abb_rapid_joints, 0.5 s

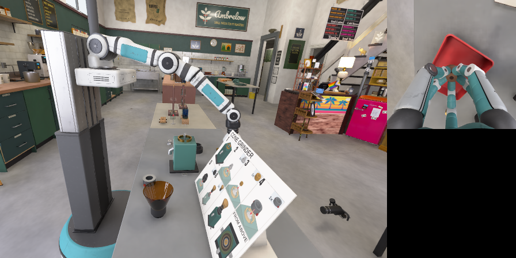R joints 10 93 37 0 44 -155, 767 -123 44, 10 -2 -99, -82 56 -10, 18, tips 0 -16 146, 15 -5 146, 10 14 147, -10 14 147, -16 -5 147. Torso joints 871. Base. Camera 497 -1013 521, 5 94 -33, 100 -3 6
MoveAbsJ [9.9,92.8,36.5,-0.1,44.5,-155.4], vmax, fine, tool0;
g_MoveTo 18.2;
Set_thumb [0.0,-16.1,146.1];
Set_index [14.9,-4.9,145.9];
Set_middle [10.4,14.3,146.6];
Set_ring [-10.2,14.2,146.9];
Set_little [-15.6,-5.0,146.7];
Set_torso [870.6];
Set_base [0.0,0.0,0.0];

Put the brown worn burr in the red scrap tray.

MoveAbsJ [9.9,95.6,33.0,-0.1,45.0,-155.4], vmax, fine, tool0;
g_MoveTo 3.4;
Set_thumb [0.0,-3.5,139.2];
Set_index [-1.7,0.1,135.3];
Set_middle [-0.5,-1.7,135.7];
Set_ring [0.8,-2.7,135.0];
Set_little [1.6,3.4,135.7];
Set_base [-0.1,0.0,0.0];
